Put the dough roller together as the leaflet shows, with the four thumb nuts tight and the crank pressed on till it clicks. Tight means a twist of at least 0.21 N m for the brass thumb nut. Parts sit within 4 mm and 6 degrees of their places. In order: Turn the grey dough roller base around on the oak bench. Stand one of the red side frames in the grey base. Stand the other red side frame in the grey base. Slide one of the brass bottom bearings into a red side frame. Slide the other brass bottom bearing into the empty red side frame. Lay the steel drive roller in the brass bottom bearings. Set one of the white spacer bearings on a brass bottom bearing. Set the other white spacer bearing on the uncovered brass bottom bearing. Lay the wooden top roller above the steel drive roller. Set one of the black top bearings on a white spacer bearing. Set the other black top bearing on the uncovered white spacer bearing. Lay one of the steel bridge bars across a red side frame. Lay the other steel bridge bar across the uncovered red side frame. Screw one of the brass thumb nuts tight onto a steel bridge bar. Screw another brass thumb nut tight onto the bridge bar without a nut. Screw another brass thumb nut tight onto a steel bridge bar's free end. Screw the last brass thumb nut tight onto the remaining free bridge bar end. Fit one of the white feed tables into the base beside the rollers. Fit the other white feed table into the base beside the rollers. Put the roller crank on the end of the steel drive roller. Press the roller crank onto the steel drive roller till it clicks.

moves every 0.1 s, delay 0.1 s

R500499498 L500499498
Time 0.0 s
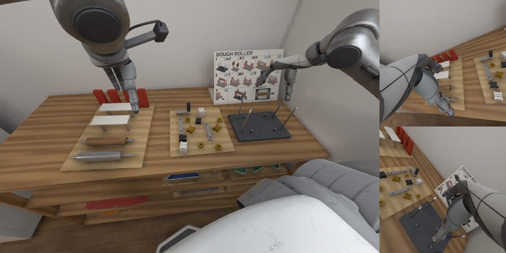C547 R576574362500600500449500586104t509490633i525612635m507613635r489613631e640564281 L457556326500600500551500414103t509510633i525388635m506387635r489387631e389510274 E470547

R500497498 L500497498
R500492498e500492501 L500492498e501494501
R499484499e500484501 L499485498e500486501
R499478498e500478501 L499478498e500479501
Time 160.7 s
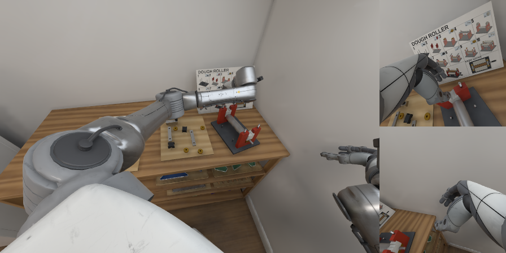C547 R614596306488570570599501516050t513518634i525584635m506584636r489584632e617621206 L557622415514599508538502408038t514477634i525423635m507423636r488422632e477586353 E536547

L456473484501502501500t499507500i500493500m500492500r500493500
L449469482501502502500i500494500
L446467481501502502500e450493506
L447467480501502502500e452489505
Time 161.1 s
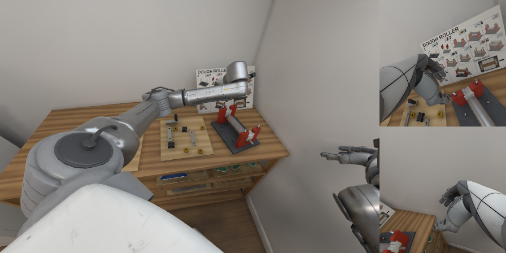C547 R613596306488570570599501516050t513518634i525584635m506584636r489584632e617621206 L542613409513599510536504407050t513482634i525416635m507415636r488415632e461586356 E536547

L447467480501502503500e452486503
L446468480501502503500e451481501
L444473482501502503500e450480498
L443481483501502503500
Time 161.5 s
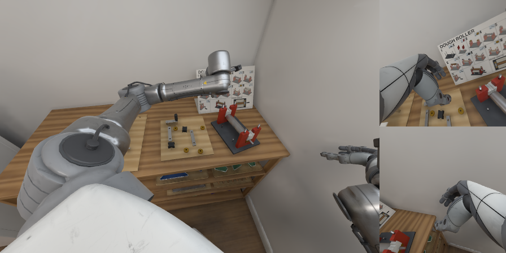C547 R614596307488570570599501516050t513518634i525584635m506584636r489584632e617621206 L521600402511599512533508406052t513483634i525415635m507414636r488415631e440581357 E536547

L441492487501503503500
L440501490501503503500
L438509492502503504500
L438514494503503504500e435481469
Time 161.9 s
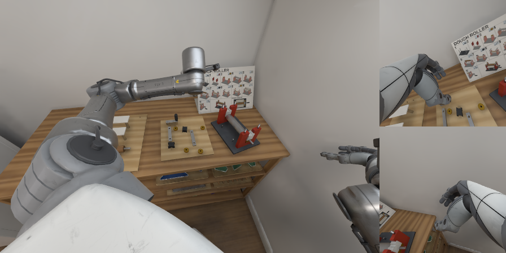C547 R614596307488570570599501516050t513518634i525584635m506584636r489584632e618621206 L497596397508599514529511405052t513483634i525415635m507414636r488415631e416576351 E536547

L437515495503503503500
L438514496502503503500
L440513497502503503500
L444511499502502502500
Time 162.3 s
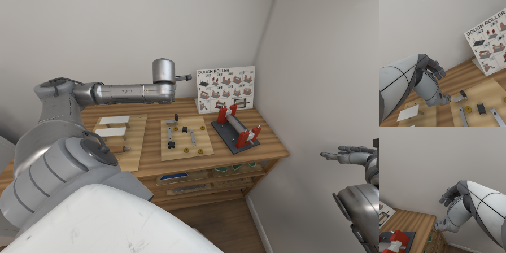C547 R614596307488570570599501516050t513518634i525584635m506584636r489584632e618621206 L472602395504598518524516404052t513483634i525415635m507414636r488415631e390565336 E536547

L449510499502502502500
Re501500501 L454510499502502502500e473486466
L455510499501502502500e473517463
L448512499502501502500
